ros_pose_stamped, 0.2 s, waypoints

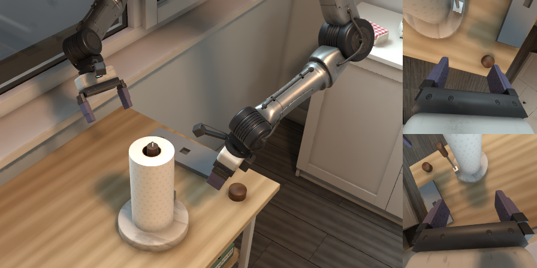R 347 -59 1021, 23 63 -74, 94 -34 0, 94. L 289 251 937, 1 -33 -95, -100 -9 2, 80. Base. Camera 1149 694 1843, -66 -40 -63, -54 84 5
right_pose: {position: {x: 0.3468, y: -0.0586, z: 1.0211}, orientation: {x: -0.764, y: -0.535, z: -0.295, w: 0.207}}
right_gripper: {position: 0.0940}
left_pose: {position: {x: 0.2894, y: 0.2514, z: 0.9373}, orientation: {x: 0.729, y: -0.665, z: 0.113, w: 0.120}}
left_gripper: {position: 0.0798}
base: {forward: 0.0000, left: 0.0000, turn_left: 0.000}

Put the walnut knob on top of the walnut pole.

right_pose: {position: {x: 0.3465, y: -0.0583, z: 1.0210}, orientation: {x: -0.765, y: -0.535, z: -0.293, w: 0.207}}
left_pose: {position: {x: 0.2441, y: 0.2538, z: 0.9058}, orientation: {x: 0.751, y: -0.655, z: 0.056, w: 0.061}}
left_gripper: {position: 0.0758}
base: {forward: -0.0001, left: 0.0000, turn_left: 0.000}
